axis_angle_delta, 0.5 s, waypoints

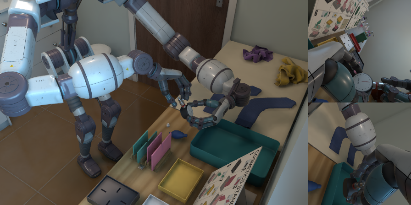R 687 25 970, 50 2 -86, 6 100 6, 38, tips 21 29 153, 33 87 154, 9 87 155. L 735 53 912, -76 -64 -1, -62 74 26, 47, tips 20 -23 153, 29 -93 155, 6 -89 154. Camera 1277 -725 1769, -53 54 -65, 72 70 0

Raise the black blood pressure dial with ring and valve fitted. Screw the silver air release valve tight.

right position: 0.2 -0.1 0.1; rotation: -0.49 -0.31 0.82 57.4; gripper: 3.9; thumb: 0.0 0.0 0.0; index: 0.0 0.1 0.0; middle: 0.0 0.0 0.0
left position: 0.0 0.0 0.0; rotation: 0.23 -0.16 0.96 0.1; gripper: 3.3; thumb: 0.4 -3.8 -1.1; index: 0.0 2.6 -0.6; middle: 0.0 1.1 -0.3
